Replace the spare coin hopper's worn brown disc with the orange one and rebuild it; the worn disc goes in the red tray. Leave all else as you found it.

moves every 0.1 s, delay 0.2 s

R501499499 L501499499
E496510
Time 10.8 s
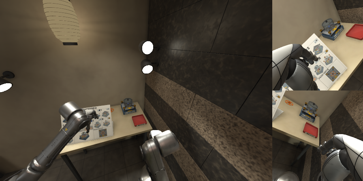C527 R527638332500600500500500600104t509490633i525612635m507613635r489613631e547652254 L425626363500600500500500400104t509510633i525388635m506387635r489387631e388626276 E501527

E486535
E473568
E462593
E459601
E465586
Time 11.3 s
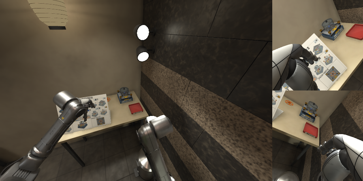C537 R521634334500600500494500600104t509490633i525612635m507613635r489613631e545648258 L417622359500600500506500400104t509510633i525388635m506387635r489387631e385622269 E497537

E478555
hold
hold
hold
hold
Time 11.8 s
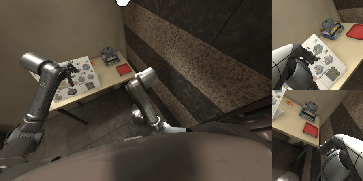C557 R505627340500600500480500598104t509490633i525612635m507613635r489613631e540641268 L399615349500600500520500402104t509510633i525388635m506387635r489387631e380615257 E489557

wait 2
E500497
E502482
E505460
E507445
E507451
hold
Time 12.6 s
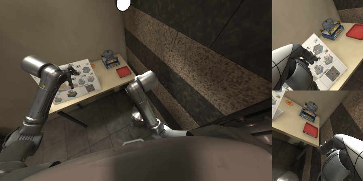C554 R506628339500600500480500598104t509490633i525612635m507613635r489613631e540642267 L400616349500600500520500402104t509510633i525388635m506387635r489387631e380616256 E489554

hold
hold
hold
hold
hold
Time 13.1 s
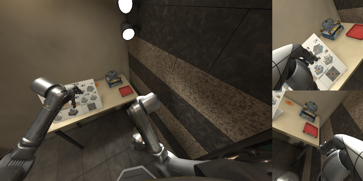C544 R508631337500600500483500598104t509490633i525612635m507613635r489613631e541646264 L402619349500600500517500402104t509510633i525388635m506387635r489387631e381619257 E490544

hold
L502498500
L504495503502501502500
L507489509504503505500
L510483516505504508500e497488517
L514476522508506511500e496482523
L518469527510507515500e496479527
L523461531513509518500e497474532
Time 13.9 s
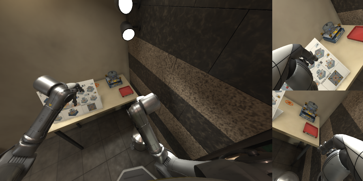C544 R508631337500600500483500598104t509490633i525612635m507613635r489613631e541646264 L404615354494600504514505401104t509510633i525388635m506387635r489387631e381617261 E490544

L527454533515510521500e497468534
L531447533517512524500e497462535
L535441532519513526500e497457535
L539436528521514529500e498452535
L542434524523514532500e499448533
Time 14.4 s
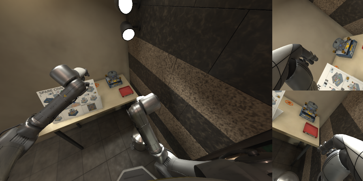C544 R508632337500600500483500598104t509490633i525612635m507613635r489613631e541646263 L415594371463588530491529405104t509510633i525388635m506387635r489387631e379602278 E490544

L545432518524514534500e500442530
L547432512524514536500e500439525
L548434505524514538500e501436520
L547440498524513539500e501435514
L545446493523512539500e501435510
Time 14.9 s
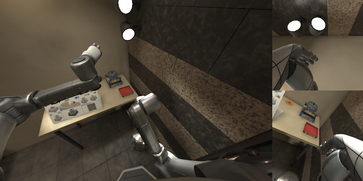C544 R508631337500600500483500598104t509490633i525612635m507613635r489613631e541646263 L435557385437535569447545428104t509510633i525388635m506387635r489387631e378572295 E490544

L541454489522511539500e502435503
L536462486521509539500e503437498
L530470484519508538500e503442493
L524477484518506536500e503446490
L518483485516504533500e503452488
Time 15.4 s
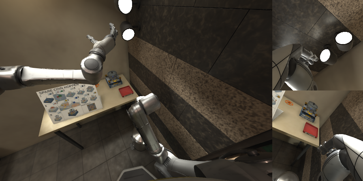C544 R508632337500600500483500598104t509490633i525612635m507613635r489613631e541646263 L458528382454461580411515456104t509510633i525388635m506387635r489387631e380539299 E490544

L512488487514503531500e503457486
L507492489512502528500e502462485
L503494490510501523500e503467486
L501496491508500519500e502474487
L500497494506500515500e501480489
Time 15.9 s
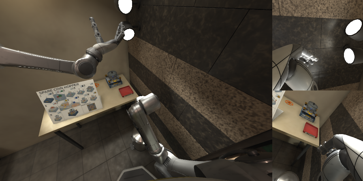C544 R508632337500600500483500598104t509490633i525612635m507613635r489613631e541646263 L468519375495424565412472461104t509510633i525388635m506387635r489387631e381514292 E490544

L500497496504500511500e501487493
L500498497502499507500e501493496
hold
hold
hold
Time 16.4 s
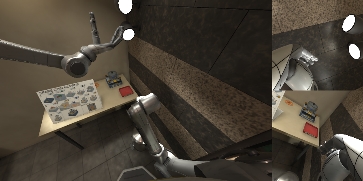C544 R508632337500600500483500598104t509490633i525612635m507613635r489613631e541646263 L468517372515419557421455457104t509510633i525388635m506387635r489387631e382504287 E490544

hold
hold
L503499497
hold
hold
hold
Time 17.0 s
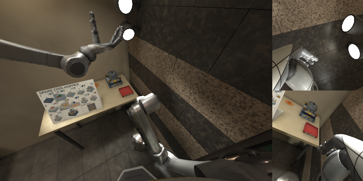C544 R508631337500600500483500598104t509490633i525612635m507613635r489613631e541646264 L469517371515419557422455457104t509510633i525388635m506387635r489387631e382504287 E490544

L502499498501500501500
L505501498501500504500
L510505497502500509500e501502502
L515509496504500515500e499506503
L519514495507500522500e498508504
L523519494510501529500e498508504
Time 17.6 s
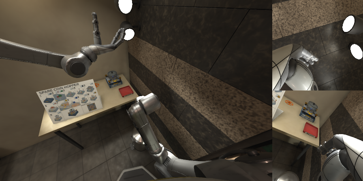C544 R508631337500600500483500598104t509490633i525612635m507613635r489613631e541646264 L472519371522420555426449456104t509510633i525388635m506387635r489387631e382504287 E490544

R501500499 L526525492512502535500e498509504
L527530489515503540500e497510503
L526537488519505544500e497512504
L523543487522507548500e497513505
L517548488524509551500e497514505
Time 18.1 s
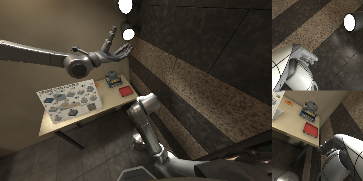C544 R508632337500600500483500598104t509490633i525612635m507613635r489613631e541646263 L486533366568437538464426443104t509510633i525388635m506387635r489387631e381508288 E490544

L509552488526511553500e496514504
L500556490527514554500e497516504
L491556492526516554500e496517504
L482554495524517554500e495518504
L471551499522517552500e495518503
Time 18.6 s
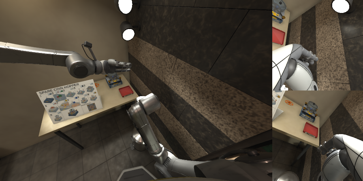C544 R508632337500600500483500598104t509490633i525612635m507613635r489613631e541646263 L490567360598521504513456411104t509510633i525388635m506387635r489387631e378516290 E490544

L464546501518518550500e497515503
L459538503515517547500e498514503
L458530504511516543500e498512503
L459522504508514538500e499510503
L462517503505512533500e500509503
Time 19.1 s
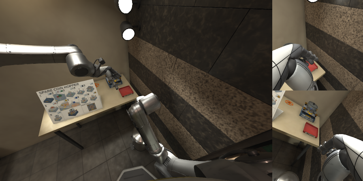C544 R508631337500600500483500598104t509490633i525612635m507613635r489613631e541646263 L471590361552585499506495400104t509510633i525388635m506387635r489387631e376523291 E490544

L467511503503510527500e499509502
L474507501501507521500e501507503
L483503500501504515500e500504502
L492501499501502508500
L498500499500501503500
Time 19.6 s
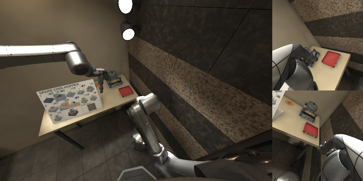C544 R508631337500600500483500598104t509490633i525612635m507613635r489613631e541646263 L450598363505600500489500401104t509510633i525388635m506387635r489387631e375527291 E490544

hold
hold
hold
B502502500
B506506499
B513513497
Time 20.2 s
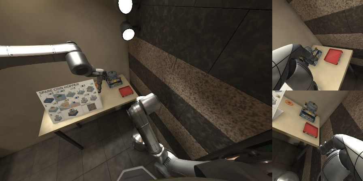C544 R508632337500600500483500598104t509490633i525612635m507613635r489613631e541646263 L448599363500600500487500401104t509510633i525388635m506387635r489387631e374527291 E490544

B519519496
B525525495
B530530495
B535535494
B539539493
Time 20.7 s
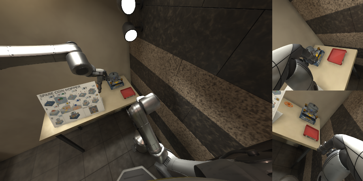C544 R508632337500600500483500598104t509490633i525612635m507613635r489613631e542646263 L448599364500600500487500401104t509510633i525388635m506387635r489387631e376527290 E490544

B543543492
B546546491
B548548490
B551550490
B551551491
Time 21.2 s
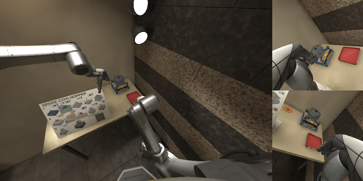C544 R508632337500600500483500598104t509490633i525612635m507613635r489613631e544646262 L448599364500600500487500401104t509510633i525388635m506387635r489387631e377527289 E490544

B552552491
B551551490
B550549490
B547547491
B545545492
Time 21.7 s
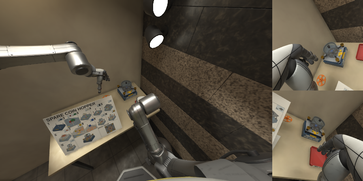C544 R508632337500600500483500598104t509490633i525612635m507613635r489613631e545646261 L449599363500600500487500401104t509510633i525388635m506387635r489387631e378527288 E490544

B541541492
B538538493
B533533494
B528528495
B522522496
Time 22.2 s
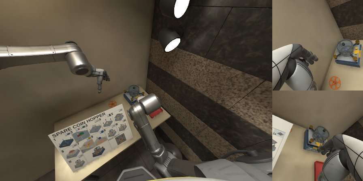C544 R509632336500600500483500598104t509490633i525612635m507613635r489613631e544646261 L449599363500600500487500401104t509510633i525388635m506387635r489387631e377527289 E490544

B516516497
B510510498
hold
hold
hold
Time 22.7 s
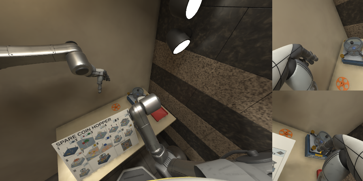C544 R509632336500600500483500598104t509490633i525612635m507613635r489613631e543646262 L449599363500600500487500401104t509510633i525388635m506387635r489387631e376527290 E490544

R509501504e513500508
R515504510e526501513
R523507515e533501514
R528507517e540500515
R526505514e541499515
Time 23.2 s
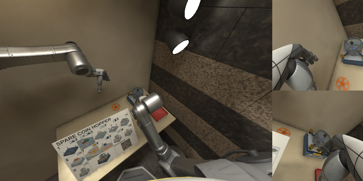C544 R512633339501600500483500598104t509490633i525612635m507613635r489613631e547646266 L448599363500600500487500401104t509510633i525388635m506387635r489387631e375527291 E490544

R520504509e535497512
R511502504e520498507
Re507498503
hold
hold
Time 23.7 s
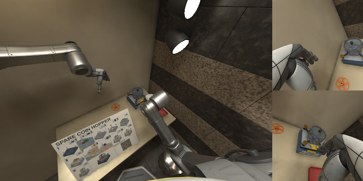C544 R522635345500600499483501598104t509490633i525612635m507613635r489613631e564645271 L448599363500600500487500401104t509510633i525388635m506387635r489387631e374527291 E490544

hold
R498499502500499500500
R491497509501497500500e503495515
R482496519502495500500e508490528
R473495529502493500500e511483541
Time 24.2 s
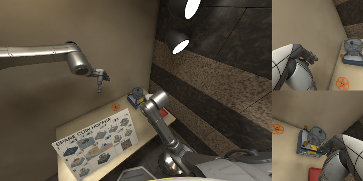C544 R521635346500600500482500598104t509490633i525612635m507613635r489613631e564645272 L448599363500600500487500401104t509510633i525388635m506387635r489387631e374527291 E490544

R468493538502492500500e513476552
R467491545501492499500e514467560
R470490550501493499500e515458564
R476486553500496499500e516449564
R486482555500500500500e516443560
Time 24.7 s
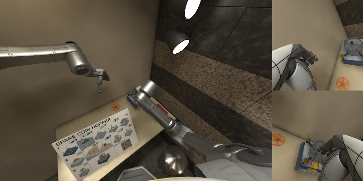C544 R506632365503600502469499595104t509490633i525612635m507613635r489613631e569635294 L448599363500600500487500401104t509510633i525388635m506387635r489387631e374527291 E490544

R495477556500503501500e515440553
R503473554500506502500e513441545
R509470550500508503500e511444536
R512470542500508504500e509452527
R512474531500507504500e507463518
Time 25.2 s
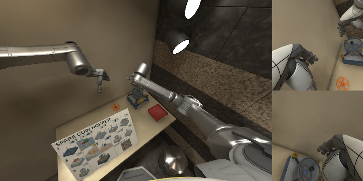C544 R501621396503600500474501597104t509490633i525612635m507613635r489613631e578600327 L448599363500600500487500401104t509510633i525388635m506387635r489387631e374527290 E490544

R509482519e504476511
R504490508501502501500e501488505
hold
hold
hold
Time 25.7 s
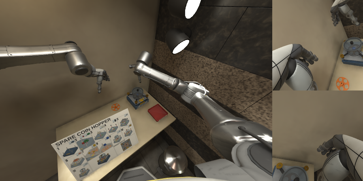C544 R505613406500600499481501598104t509490633i525612635m507613635r489613631e580589332 L448599363500600500487500401104t509510633i525388635m506387635r489387631e374527290 E490544

hold
hold
R501499498
R501498498
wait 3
R500500498 L501500499
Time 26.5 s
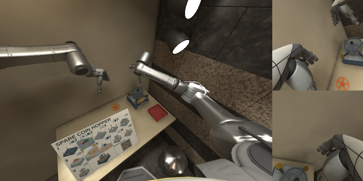C544 R505613406500600500481500598104t509490633i525612635m507613635r489613631e580589332 L448599363500600500487500401104t509510633i525388635m506387635r489387631e374527290 E490544

R500504498e497506500 L501504499e501507502
R500511499e497513501 L500511498e501514502
R501519499e498519501 L500518498e501521501
R501524499e498523500 L500524499e501526502
R500526499e498525499 L501527499e501527503
R500524499e498523500 L501524499e501525503
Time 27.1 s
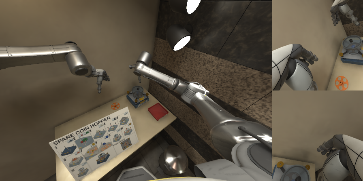C544 R505613406500600500481500598104t509490633i525612635m507613635r489613631e580588332 L448599363500600500487500401104t509510633i525388635m506387635r489387631e374526290 E490544

R500522498e498522500 L501521499e501524502
R501520498e498521500 L501519499e501523502
R501519498e498520500 L501519498e501522502
R500518499e498519501 L500518498e501520501
R500519499e498520501 L500519499e501522501
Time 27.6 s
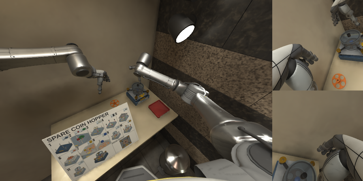C544 R505615405500600500481500598104t509490633i525612635m507613635r489613631e580589332 L449601363500600500487500401104t509510633i525388635m506387635r489387631e374527291 E490544

R501520499e498521501 L500520499e501523502
R501517499e498520501 L501518499e501522502
R500512499e498517502 L501513499e501519501
R500505499
hold
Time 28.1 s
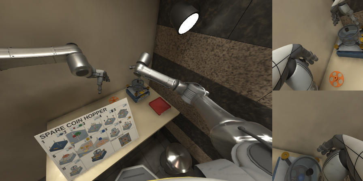C544 R505614405500600500481500598104t509490633i525612635m507613635r489613631e580589332 L449600363500600500487500401104t509510633i525388635m506387635r489387631e374527291 E490544

hold
R501500498
hold
hold
Rt500497499i500505498m500502499
Rt499488495i500515492m500510495r500505497
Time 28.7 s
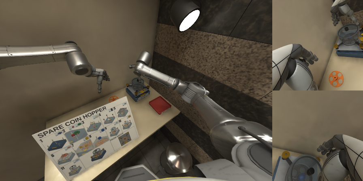C544 R505613406500600500481500598104t509490633i525612635m507613635r489613631e580589332 L449599363500600500487500401104t509510633i525388635m506387635r489387631e374527290 E490544

Rt498478488i500527483m500520487r500513492
Rt497475484i500524481m500525481r500520486
Rt498481486i500514487m500517485r500525480
Ri500507491m500512489
hold
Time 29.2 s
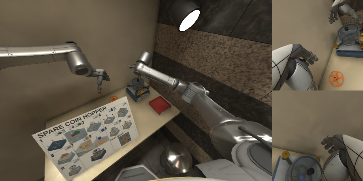C544 R505613406500600500481500598104t507478626i525638618m507635620r489629621e580589332 L449599363500600500487500401104t509510633i525388635m506387635r489387631e374527290 E490544

Ri500502497
hold
Ri500498502m500498502r500499501 L501500498t500499500i500501500m500501500r500501500
R499501500t500503502i500495506m500494506r500495505 L508502498500498500500t501495501i500505501m500505500r500505500
R498502501t501507505i500491509m500494506r500492508 L516504499500495500500t501492501i500508501m500508500r500508500
R498502501t501508508i500494505m500494505r500495505 L525506499500492500500t502490500i500510500m500511500r500510500
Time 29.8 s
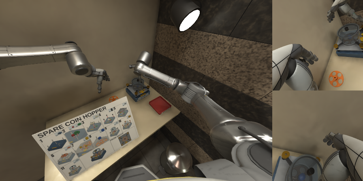C544 R505613406500600500481500598104t506461615i525642612m507642613r489643609e580589332 L449599363500600500487500401104t509510633i525388635m506387635r489387631e374527290 E490544

Rt501505503i500494505m500494505r500495505 L529507499500491500500t502490500i500510500m500511500r500511500
Rt500502503r500496503 L527506499500492501500t502490500i500510500m500511500r500511500
Rt500503502i500498501m500499500 L520504498501494501500t502490500i500510500m500511500r500511500
Rt499512508i500494503m500498500 L511502498501496500500t502490500i500510500m500511500r500511500
Rt500500501i500499500m500499500 Lt502489500i500510500m500511500r500511500
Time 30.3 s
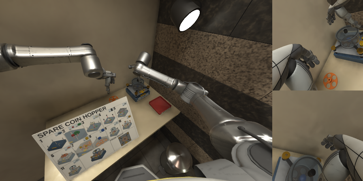C544 R504614406500600500481500598104t506468621i525633621m507633622r489634617e579589332 L460602363500600499500499400078t511496634i525402636m506402635r489402631e384528300 E490544

Lt502490500i500510500m500511500r500511500
Rm500500501 Lt502490500i500511500m500511500r500511500
Lt501491500i500511499m500511500r500511500
Lt501491500i500511499m500511500r500511500
Lt501491500i500511500m500511500r500511500
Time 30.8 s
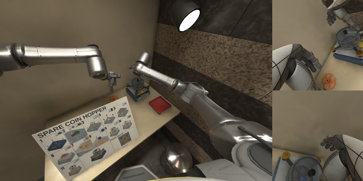C544 R504614406500600500481500598104t506470624i525631622m507632622r489633618e579589332 L463603363500600500504500400045t514480634i525418636m506419635r489419631e387528302 E490544

L499499499t502491500i500511500r500510500
Lt502490500i500504500m500505500r500505500
Lt500497500i500504500m500504500r500504500
Lt500497500i500502500
Li500502500m500501500r500501500
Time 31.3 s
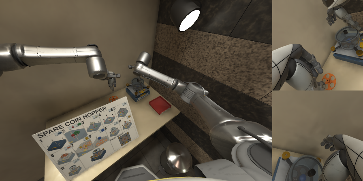C544 R504614406500600500481500598104t506469623i525631622m507632622r489633618e579589332 L462603363500600500503500400017t516467634i525435635m506434635r489434631e386528302 E490544

R500502499t500504502i500499501m500497502r500498502 Lt500501500m500501500
R500510499t501506503i500497503m500495504r500495504 Lt500498500
R500519498 Lt501486496i499508498m500504498
R501525498i500496503 Lt500499500i500501500m500500499
R501525499t499505503i500497501m500499500r500499501 Lt500501500i500499500m500499500
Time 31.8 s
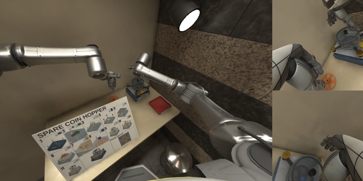C544 R504616406500600500481500598104t507472625i525630623m507629624r489631620e579590332 L462603363500600500504500400013t516465634i525436635m506436636r489436631e386528302 E490544

R500522499501500500500t499495498i500500501m500500501 Lt499506502
R500519499t500498499i500500501
R500516498t501504501i500496504m500495504r500495504
R500512498t501504500i500497502m500498501r500498502
R500506499t500501500i500500499m500501499r500500499
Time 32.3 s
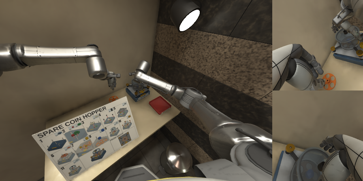C544 R504628406500600500481500598104t507474627i525627626m507627627r489628622e579597329 L462603363500600500504500400010t516463634i525437635m506436635r489436631e386528302 E490544

Rt500498499
Rt500498499r500502498
R501500499
Ri500498502m500496503r500498502
Rt500499500i500497503m500494504r500496503
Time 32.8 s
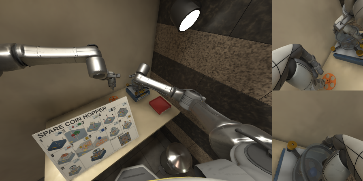C544 R504632406500600500481500598104t507476626i525626626m507627627r489627622e578598328 L462603363500600500504500400011t516463634i525437635m506436635r489436631e386528302 E490544

Ri500496503m500494504r500496503
Ri500495504m500494504r500495503
Ri500494504m500494503r500496503
Ri500499500m500494503r500496503
R500500499m500494503r500496503
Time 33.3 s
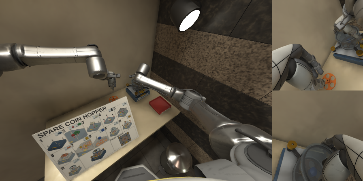C544 R504632406500600500481500598104t507475626i525623629m507620632r489622626e579598328 L462603363500600500504500400011t516463634i525437635m506436635r489436631e386528302 E490544

Rm500495502r500495503
Rm500495501r500494503
Ri500501500m500495500r500494502
Rm500495500r500494501
Rt500507503i500497501m500498500r500499500
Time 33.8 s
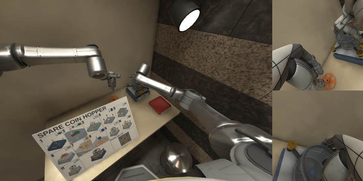C544 R504632406500600500481500598104t507475626i525622629m506612635r489614631e579598328 L462603363500600500504500400011t516463634i525437635m506436635r489436631e386528302 E490544

Rt500507503
Rt500508503i500495502m500497501r500501500
Rt499504501m500495501
Rt499502501 L500500500
Rt498501500
Rt498502500
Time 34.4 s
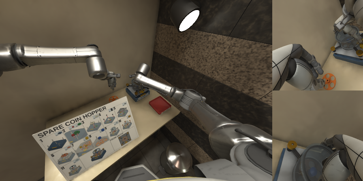C544 R504632406500600500481500598104t508480628i525620630m506611635r489612631e579598328 L462603363500600500504500400011t516463634i525437635m506436635r489436631e386528302 E490544

Rt498503501
Rt498504501
Rt498504501
Rt498504501
Rt497504501i499496501m500494500
Rt497504501
Rt497504501
Rt497505502i500496502
R500500499t497506502m501493501
R500500497t496507502i500495502
R499501495t496508502i499493502m501491501
R498501492t496508502i499491503m500490501r500497501
R497501488t495507501i499490503m500488500r500496501
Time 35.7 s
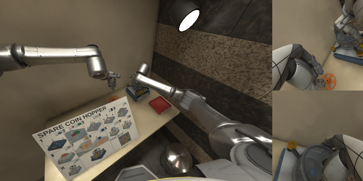C544 R504631406500600500481500598104t508482629i525620630m507612635r489612631e579598328 L462603363500600500504500400011t516463634i525437635m506436635r489436631e386529302 E490544

R496501483t495507501i499489504m501486501
R494501479t498512503i499489504m501488501r500496501
R493501474t498512503r500498501e503506496
R493501473t498513503i499488504m501487501
R493501476t498515503i499487504m501486501r501497501
